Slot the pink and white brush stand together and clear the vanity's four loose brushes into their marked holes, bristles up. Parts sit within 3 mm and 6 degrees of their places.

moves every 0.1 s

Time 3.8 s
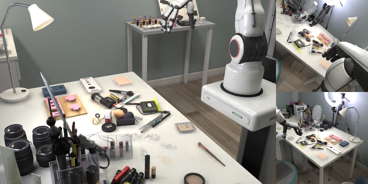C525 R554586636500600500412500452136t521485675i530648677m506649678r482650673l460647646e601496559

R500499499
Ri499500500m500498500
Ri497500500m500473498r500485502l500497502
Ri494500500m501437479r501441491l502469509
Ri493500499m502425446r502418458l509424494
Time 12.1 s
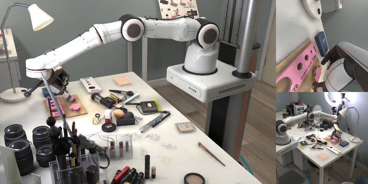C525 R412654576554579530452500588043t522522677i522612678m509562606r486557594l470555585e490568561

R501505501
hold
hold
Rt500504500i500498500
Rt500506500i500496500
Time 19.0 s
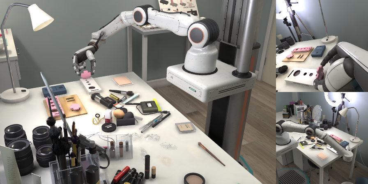C525 R424651643524562425408490462031t521531676i521605678m509563593r486559583l469558575e508572647

R501504500
hold
hold
hold
R501501499
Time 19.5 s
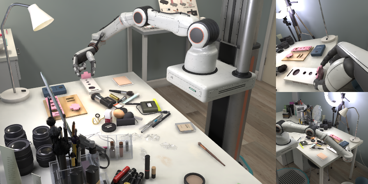C525 R424653643524562425408490462031t521531676i521605678m509563593r486559583l469558575e507573647

R501502499
R501502499
R501501500
hold
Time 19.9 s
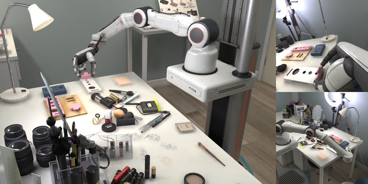C525 R424654643524562425408490462031t521531676i521605678m509563593r486559583l469558575e507574647

R501500499
hold
hold
Rt500504500i500496500
Rt500501500i500499500
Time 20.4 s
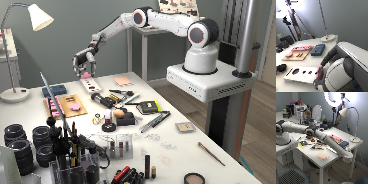C525 R424654643524562425408490462032t521531676i521605678m509563593r486559583l469558575e507574647

Rt500499500i500501500
Rt500499500i500501500
Rt500498500i500502500
Rt500498500i500502500
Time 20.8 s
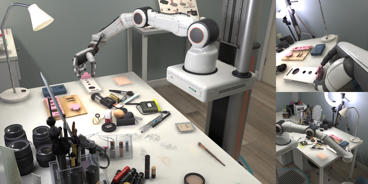C525 R424654643524562425408490462035t521529677i521607678m509563593r486559583l469558575e507574647

Rt500493500i500505500m500500502r500499502l500499501
Rt500493500m500499507r500500504l500498505
Ri500502500m500499508r500500505l500498505
Rm500499507r500500505l501499505
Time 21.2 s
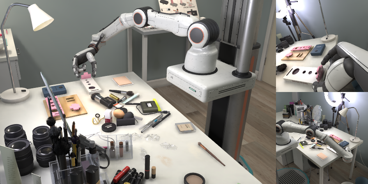C525 R424654643524562425408490462043t521522677i521611678m509562601r486559588l469556580e507574647

R501497500t500499500m500500505l501499503
R501489500r500500503l501500503
R499479498500501500500m500500502r500500503
R493471493503505500500r500499502l500500502
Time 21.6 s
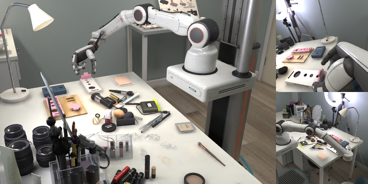C525 R424648642523562425407490464043t521522677i521611678m509562605r486559592l470555584e508570646

R487469486506509500500r500499502
R484473478509512500500r500499501
R485482473512514500500
R488489468516515500500
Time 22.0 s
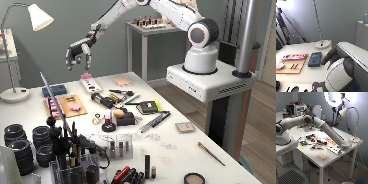C525 R416640633510572431402495481043t521522677i521611678m509562605r486557593l469555585e510545638

R491492465518515501500
R492494462519515502500
R492495460520515502500
R492495459521515502500
